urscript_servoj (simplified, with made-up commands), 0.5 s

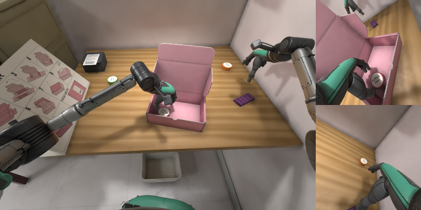R joints 58 24 -17 55 32 -62 4, 714 -323 129, 9 9 -99, 99 -6 8, 96, tips 15 -12 123, 24 106 124, 6 106 125, -10 40 66, -21 39 60. L joints 47 32 -53 104 42 -73 9, 495 48 75, 0 12 -99, -72 69 8, 56, tips 14 -13 124, 24 -84 125, 7 -84 125, -10 -43 56, -22 -42 51. Torso joints 279. Base. Head 8 45. Camera 118 12 529, 63 10 -77, 15 -99 -1
right: servoj([1.0070, 0.4178, -0.3038, 0.9590, 0.5561, -1.0831, 0.0706])
right: rq_move(0)
right: set_thumb([0.015, -0.012, 0.123])
right: set_index([0.024, 0.106, 0.124])
right: set_middle([0.006, 0.106, 0.125])
right: set_ring([-0.010, 0.040, 0.066])
right: set_little([-0.021, 0.039, 0.060])
left: servoj([0.8166, 0.5552, -0.9229, 1.8187, 0.7394, -1.2731, 0.1574])
left: rq_move(107)
left: set_thumb([0.014, -0.013, 0.124])
left: set_index([0.024, -0.084, 0.125])
left: set_middle([0.007, -0.084, 0.125])
left: set_ring([-0.010, -0.043, 0.056])
left: set_little([-0.022, -0.042, 0.051])
set_torso([0.279])
set_base([0.000, 0.000, 0.0000])
set_head([0.1479, 0.7884])

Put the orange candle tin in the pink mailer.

right: servoj([1.0079, 0.4169, -0.3046, 0.9579, 0.5550, -1.0829, 0.0711])
right: set_middle([0.007, 0.107, 0.125])
right: set_ring([-0.010, 0.040, 0.067])
left: servoj([0.7032, 0.8191, -0.7468, 2.1159, 0.9689, -1.2607, 0.1134])
left: rq_move(76)
left: set_thumb([0.015, -0.006, 0.124])
left: set_index([0.024, -0.088, 0.125])
left: set_middle([0.007, -0.088, 0.125])
left: set_ring([-0.010, -0.039, 0.063])
left: set_little([-0.022, -0.040, 0.058])
set_base([0.000, 0.000, 0.0002])
set_head([0.1463, 0.7873])
